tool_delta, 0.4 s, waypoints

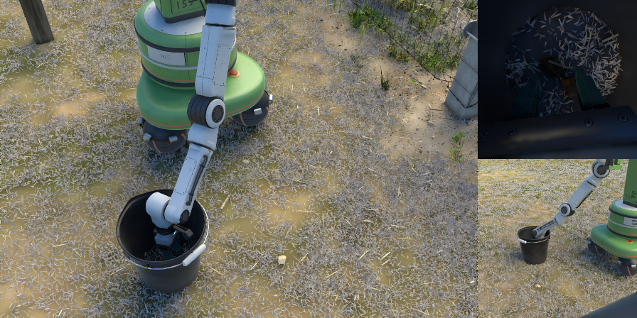R -241 1478 897, 9 98 -19, -30 -15 -94, 50. Camera 1534, -1 74 67, 100 1 0

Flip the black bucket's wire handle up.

R515517382500499500500
